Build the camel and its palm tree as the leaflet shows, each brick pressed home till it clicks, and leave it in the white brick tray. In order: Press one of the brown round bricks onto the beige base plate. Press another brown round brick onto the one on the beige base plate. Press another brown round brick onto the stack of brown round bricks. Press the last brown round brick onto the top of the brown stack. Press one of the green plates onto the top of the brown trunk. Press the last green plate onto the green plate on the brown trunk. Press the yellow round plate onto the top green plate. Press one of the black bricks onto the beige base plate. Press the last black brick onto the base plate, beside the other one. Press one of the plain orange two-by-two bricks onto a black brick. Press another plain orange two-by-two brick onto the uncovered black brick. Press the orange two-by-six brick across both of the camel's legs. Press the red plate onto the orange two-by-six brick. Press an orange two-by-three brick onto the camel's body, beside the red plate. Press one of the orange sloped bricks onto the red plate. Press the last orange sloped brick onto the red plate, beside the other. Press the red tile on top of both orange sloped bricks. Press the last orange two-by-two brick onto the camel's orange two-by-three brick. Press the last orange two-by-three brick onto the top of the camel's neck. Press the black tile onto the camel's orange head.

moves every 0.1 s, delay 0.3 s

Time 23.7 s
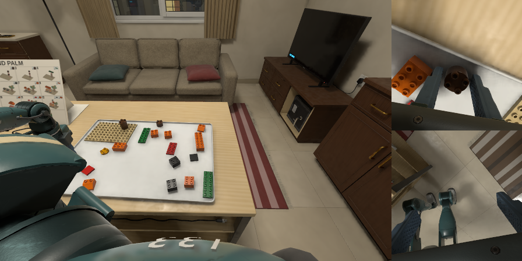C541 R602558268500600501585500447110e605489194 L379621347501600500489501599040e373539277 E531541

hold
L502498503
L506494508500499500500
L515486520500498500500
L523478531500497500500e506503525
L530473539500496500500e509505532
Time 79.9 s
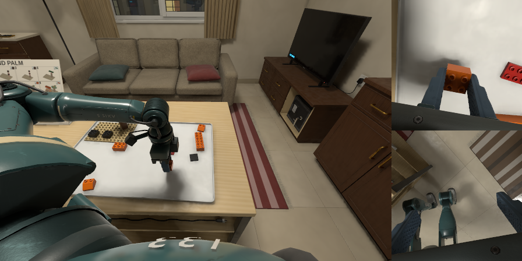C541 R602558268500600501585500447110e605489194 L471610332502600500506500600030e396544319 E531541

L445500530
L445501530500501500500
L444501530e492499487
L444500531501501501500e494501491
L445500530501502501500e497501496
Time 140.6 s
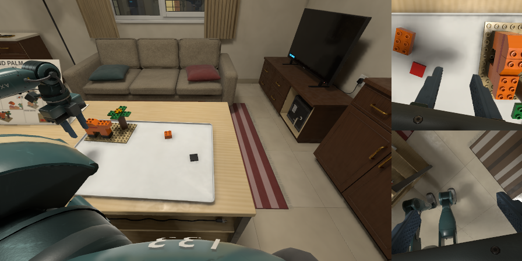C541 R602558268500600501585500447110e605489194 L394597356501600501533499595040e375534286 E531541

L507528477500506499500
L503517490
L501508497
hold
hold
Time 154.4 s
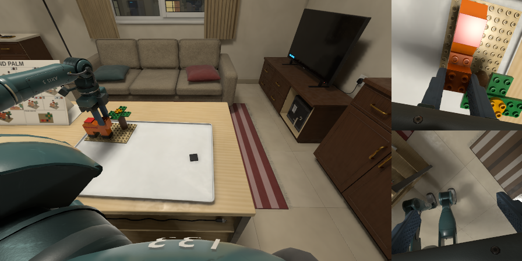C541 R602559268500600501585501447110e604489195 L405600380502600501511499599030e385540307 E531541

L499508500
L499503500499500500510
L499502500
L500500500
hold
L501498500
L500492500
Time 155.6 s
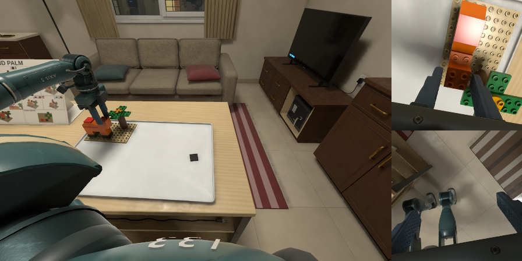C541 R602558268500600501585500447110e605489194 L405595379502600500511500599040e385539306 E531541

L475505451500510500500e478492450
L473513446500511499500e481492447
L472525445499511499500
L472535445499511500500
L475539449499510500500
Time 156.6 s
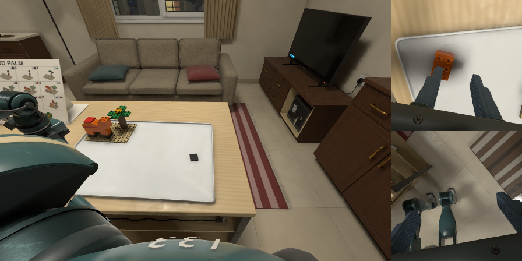C541 R602558268500600501585500447110e605489194 L382611335502600500541499591040e372532264 E531541

hold
L500500500
L500501500
L502505501499500500500
L503509503
L502512503
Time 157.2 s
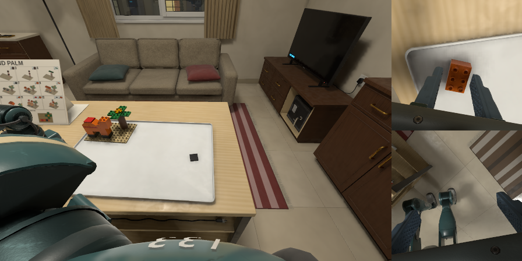C541 R602558268500600501585500447110e605489194 L381614333502600501543499590040e372532263 E531541

L500512501
L500509500
L500506500
hold
L500501500500500500460
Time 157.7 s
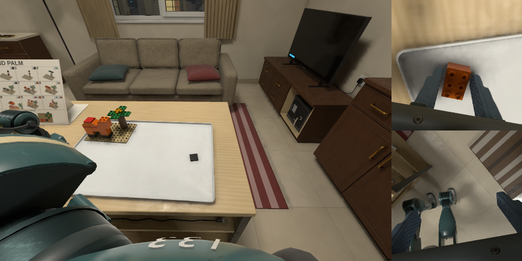C541 R602558268500600501585500447110e605489194 L381620334502600500543500590040e372533266 E531541

hold
hold
hold
L501499500
L502492504
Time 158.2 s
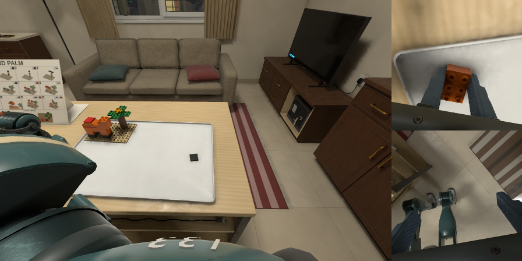C541 R602558268500600501585500447110e605489194 L381621334502600500543500590031e372533266 E531541

L504482510500498500500
L512468524500495500500e500503510
L519457538500492500500
L523451548500490500500
L526453552500489500500
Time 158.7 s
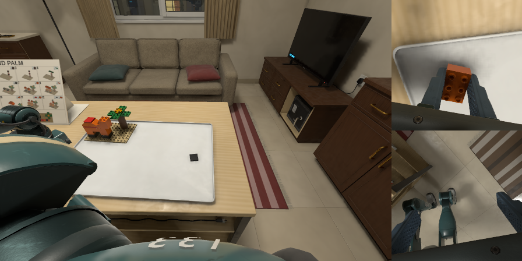C541 R602558268500600501585500447110e605489194 L383615337502600500541500591031e372532267 E531541

L528462556500489500500
L527476554500489500500
L525490550500489500500
L521500543501491500500
L514504529501494501500
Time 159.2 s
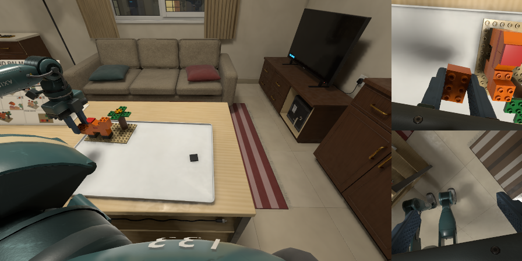C541 R602559268500600501585500447110e605489194 L397592363502600500523500597031e376535287 E531541

L507505515
L502503506501499500500
hold
hold
L499503499
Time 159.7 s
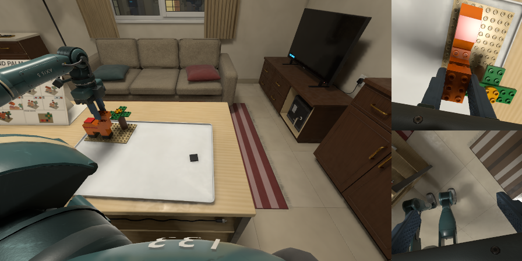C541 R602559268500600501585500447110e605489194 L405592380502600500511500599031e385539307 E531541

L499505499
L499506500
L499506500
L500507500
L500511500
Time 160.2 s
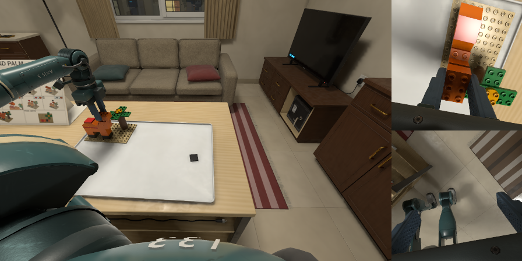C541 R602559268500600501585500447110e605489194 L405594379502600500511499599031e385539306 E531541

L499514500
L499517500
L499518500
hold
hold
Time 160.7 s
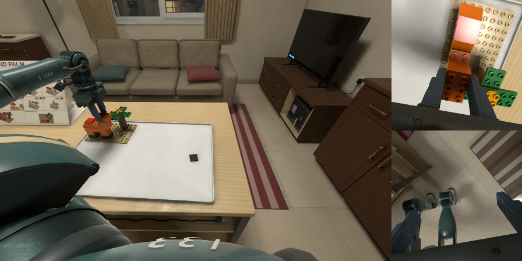C540 R602559268500600501585501447110e604489195 L404594380502600502511498599031e385540307 E531541

L500510500498501500500
L500503500
L501502500499501500500
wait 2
L501503500
L500506500
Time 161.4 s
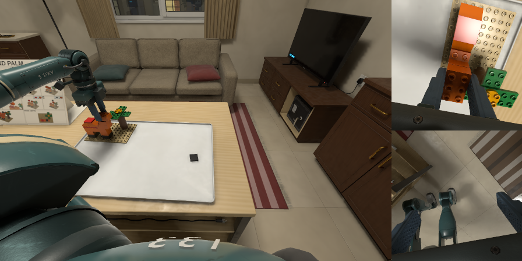C541 R602559268500600501585500447110e605489194 L405594379502600500511500599031e385540306 E531541

L499510500
L499512500
L499513500
L499514500
hold
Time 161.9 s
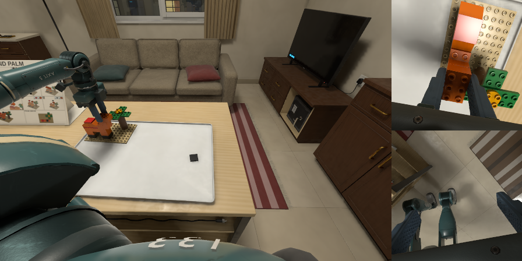C541 R602559268500600501585500447110e605489194 L405595380502600501512499599031e385540307 E531541

hold
L499508500
L500503500499500500510
L500501500
hold
hold
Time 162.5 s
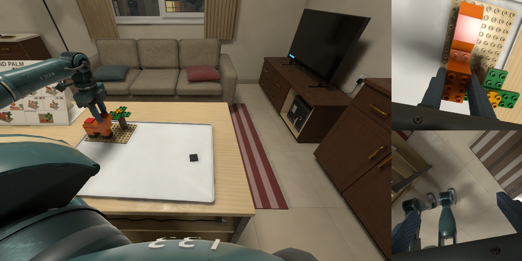C541 R602559268500600501585500447110e605489194 L405595380502600500512500599031e385540307 E531541

L500498500
L500492501
L501484500
L508481497
L518482494500499500500
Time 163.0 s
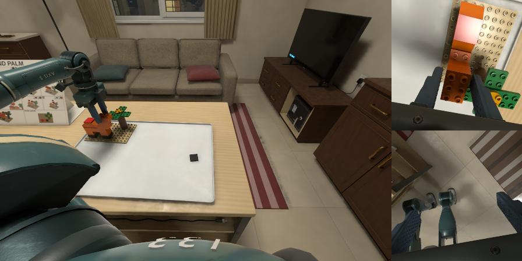C541 R602559268500600501585500447110e605489194 L405595379502600500512500599041e385540306 E531541

L534489490500497500500
L548497485500496500500
L556503482500496500500
L559507481500496500500
L560513482500496499500
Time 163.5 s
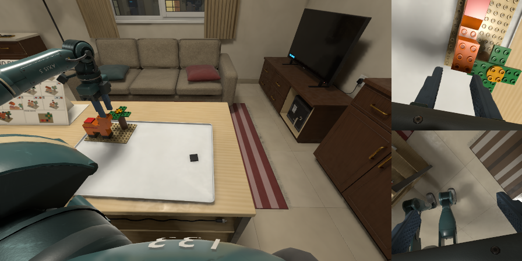C541 R602559268500600501585500447110e605489194 L416587376502600500509500600041e385539307 E531541

L559519482500495499500
L559524481500495500500
L560526480500495500500e521508524
L559526480500496499500e525508525
L559524482500496499500
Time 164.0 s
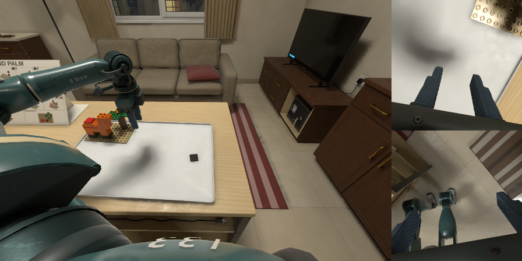C541 R602559268500600501585500447110e605489194 L447593365502600500501500600041e390542312 E531541

L559525481500495499500
L558525481500495500500
L554523482500496500500
L547519485500496499500
L530512490
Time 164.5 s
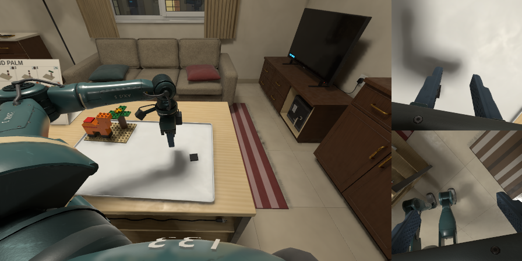C541 R602558268500600501585500447110e605489194 L479606353502600500492500600041e405547326 E531541

L515505494
L506502498
L502501500500500500500
hold
hold
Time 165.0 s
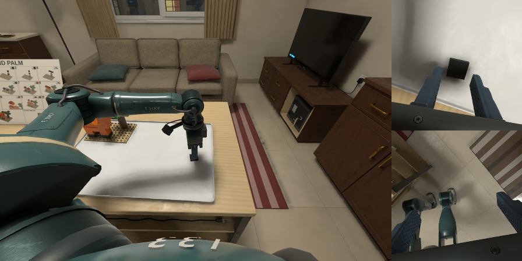C541 R602558268500600501585500447110e605489194 L496613347502600500488500599041e421554334 E531541

L498505501
L497510501500501500500
L498513501
L499513500
L500511500
L500507500
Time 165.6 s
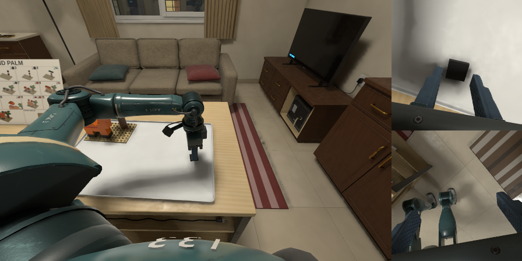C541 R602558268500600501585500447110e605489194 L496616347502600500488500599041e421554333 E531541

L500503500
L500501500500500500460
hold
hold
hold
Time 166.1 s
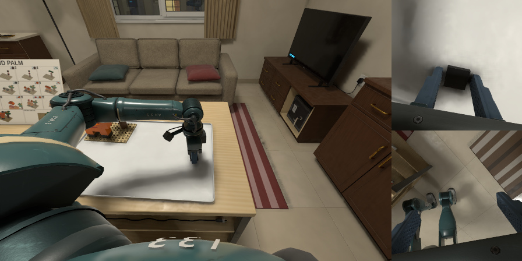C541 R602558268500600501585500447110e605489194 L496620348502600500488500599041e421556333 E531541

hold
L496498501
L489494504500501500500
L474485509500502500500
L458477514500503500500
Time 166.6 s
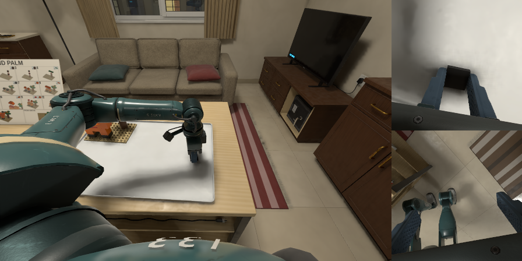C541 R602558268500600501585500447110e605489194 L496621348502600500489500599031e421556333 E531541

L447472517500503500500
L440470519500504500500
L439469520500504501500
L439469520500504501500
L438468520499504501500
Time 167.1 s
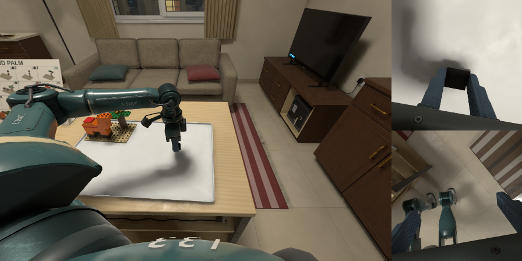C541 R602558268500600501585500447110e605489194 L476610355502600501493500600031e408550327 E531541

L438469520499504500500
L439471520500505500500
L440474520500505501500
L439482520500504501500
L440491519500504501500
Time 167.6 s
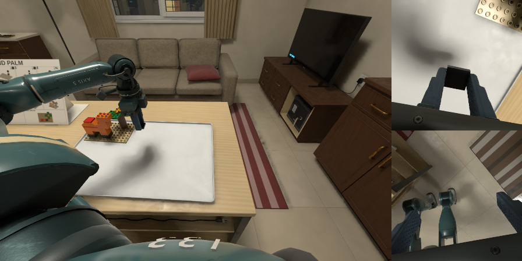C541 R602558268500600501585500447110e605489194 L440591367503600500502500600031e389541311 E531541

L443497518500504501500
L452502515500504501500
L468504510
L483505506
hold
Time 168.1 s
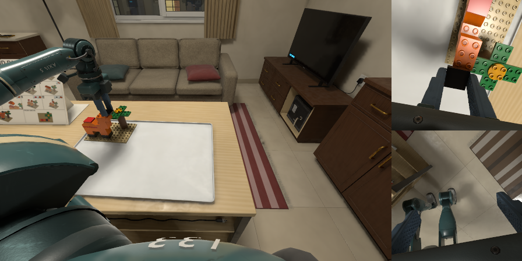C541 R602558268500600501585500447110e605489194 L409586378502600499510500600031e386539307 E531541

L499502501
L500500500500501500500
L500500500
hold
hold
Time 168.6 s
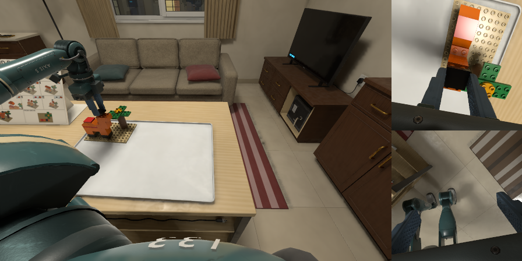C541 R602558268500600501585500447110e605489194 L405588380502600500511500599031e386539307 E531541

L500502500
L500504500
L500505500
L500505500
hold
hold
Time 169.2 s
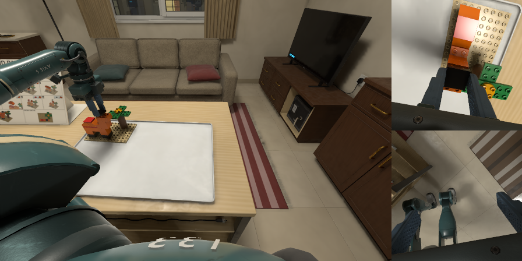C541 R602558268500600501585500447110e605489194 L405589380502600500511500599031e386539307 E531541

L500501499
hold
L499501499
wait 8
L498500500
hold
L499501500
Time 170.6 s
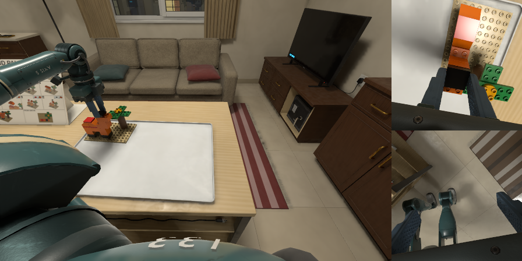C541 R602558268500600501585500447110e605489194 L405590379502600500511500599031e385539306 E531541

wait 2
L500503500
L500505500
L500507500
L500510500500500500500
L500511500
L500512500
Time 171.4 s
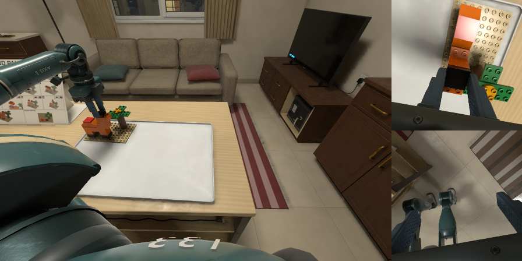C541 R602558268500600501585500447110e605489194 L404590380502600500511500599031e385539307 E531541

hold
hold
L500507500
L500502500499500500510
L500501500499500500509
hold
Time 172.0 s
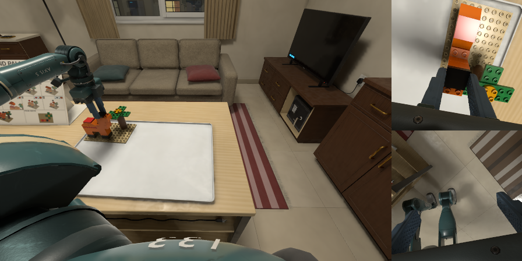C541 R602558268500600501585500447110e604489195 L404591380502600501511499599031e385539307 E531541

hold
L501498500
L503492501
L507483503500500500540
L519468507500500500540
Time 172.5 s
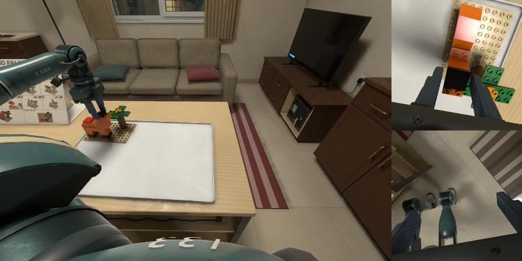C541 R602558268500600501585500447110e605489194 L404591379502600500511500599040e385539306 E531541

L530456511500500500540e516500521
Re500498501 L538451513500500500540e522496527
L537453512500500500540
L526464509500500500539
L514479505
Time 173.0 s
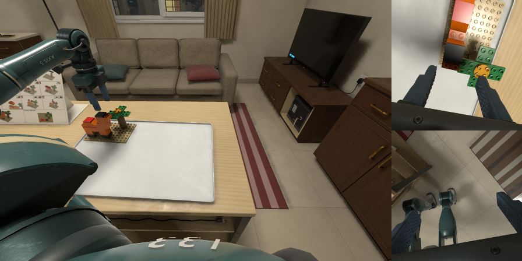C541 R602558268500600501585500447110e605489194 L412578382502600500511500599062e389540311 E531541

L505492502
L501498500
hold
hold
hold
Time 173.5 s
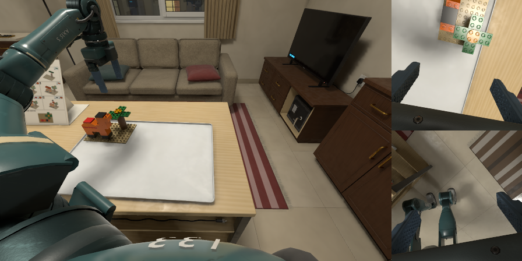C541 R602559268500600501585500447110e605489194 L424562385502600500511500599107e398537321 E531541

hold
hold
hold
hold
hold
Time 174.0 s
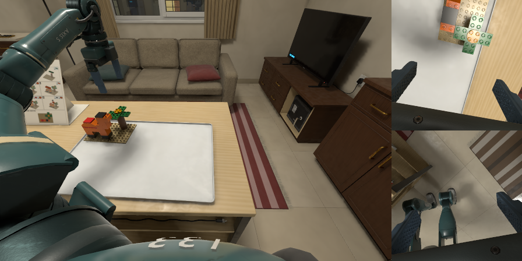C541 R602559268500600501585500447110e605489194 L424562385502600500511500599110e398537321 E531541

hold
hold
hold
hold
hold
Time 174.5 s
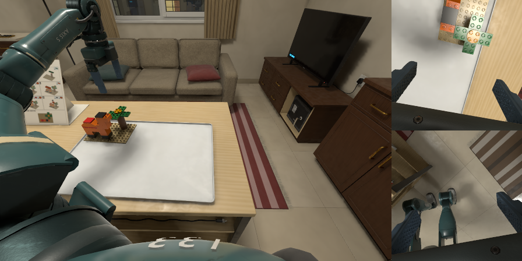C541 R602559268500600501585500447110e605489194 L424562385502600500511500599110e398537321 E531541

done
